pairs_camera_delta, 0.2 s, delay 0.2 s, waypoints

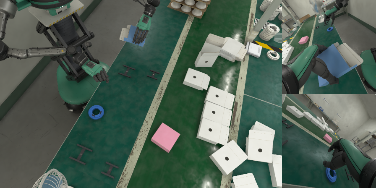R -208 -75 1079, 26 68 68, 83 20 -52, 23, tips 15 20 125, 15 73 126, 7 44 75, -10 40 66, -22 39 59. L -27 -376 1244, -34 48 81, 21 -80 57, 96, tips 16 17 120, 21 -112 121, 3 -109 123, -13 -107 122, -28 -103 103. Base. Camera 1039, 6 -50 -86

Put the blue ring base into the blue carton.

R: position x=-44 y=+88 z=-4 rotation rx=+10.6 ry=-5.7 rz=+13.5 grip=-1 thumb thumb_x=+0 thumb_y=+0 thumb_z=+0 index index_x=+1 index_y=+0 index_z=+0 middle middle_x=+0 middle_y=-1 middle_z=-1 ring ring_x=+0 ring_y=+0 ring_z=+0 little little_x=+0 little_y=+0 little_z=+0 | L: position x=+0 y=+2 z=-1 rotation rx=+0.0 ry=-0.7 rz=+0.0 thumb thumb_x=-2 thumb_y=-5 thumb_z=+1 index index_x=+0 index_y=+7 index_z=+3 middle middle_x=+0 middle_y=+2 middle_z=+0 ring ring_x=+1 ring_y=+3 ring_z=+1 little little_x=+0 little_y=+0 little_z=+0 | base forward=+1 left=+0 turn_left=+0.0
